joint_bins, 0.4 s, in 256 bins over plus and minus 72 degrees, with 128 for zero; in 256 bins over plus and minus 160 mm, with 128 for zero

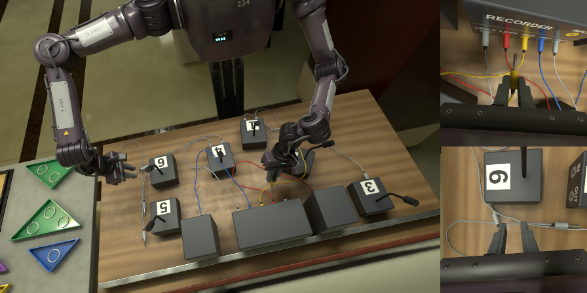R joints 94 77 -124 80 -67 26 -3, 373 -469 113, -13 33 -94, 99 12 -9, 23. L joints 33 22 -38 90 -76 -49 117, 517 44 116, 27 -27 -92, -3 -96 28, 13. Torso joints 827. Base. Camera 803 -125 976, -47 1 -88, 19 98 -9

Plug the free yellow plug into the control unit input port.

106 124 126 107 138 153 90 52 130 116 108 122 173 117 109 16 128 128 128 128
